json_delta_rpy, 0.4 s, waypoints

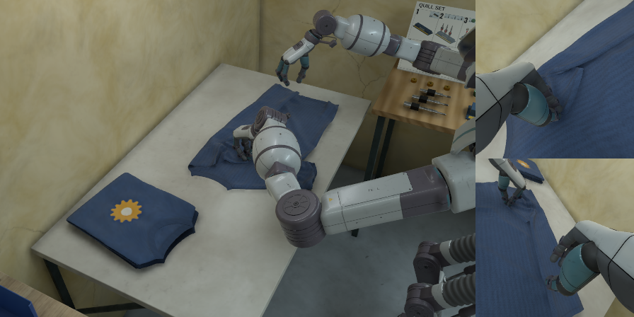R 795 -351 954, 1 1 -100, 76 65 1, 30, tips 22 33 153, 30 84 155, 6 83 154. L 827 9 825, 0 -1 -100, -98 22 0, 0, tips 20 -50 153, 30 -61 154, 6 -58 153. Base. Camera 253 1228 1989, 34 -67 -66, -90 -44 -1

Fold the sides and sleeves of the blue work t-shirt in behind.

{"right": {"thumb": {"thumb_x": 0.1, "thumb_y": 0.0, "thumb_z": 0.0}, "index": {"index_x": 0.0, "index_y": -0.3, "index_z": 0.1}, "middle": {"middle_x": 0.0, "middle_y": -0.1, "middle_z": -0.1}}, "left": {"position": {"x": 10.9, "y": -2.5, "z": 0.0}, "thumb": {"thumb_x": 3.2, "thumb_y": -13.5, "thumb_z": -4.2}, "index": {"index_x": -0.7, "index_y": 8.3, "index_z": -3.3}, "middle": {"middle_x": 0.5, "middle_y": 1.8, "middle_z": -1.3}}, "base": {"forward": 0.1, "left": 0.0, "turn_left": 0.0}}
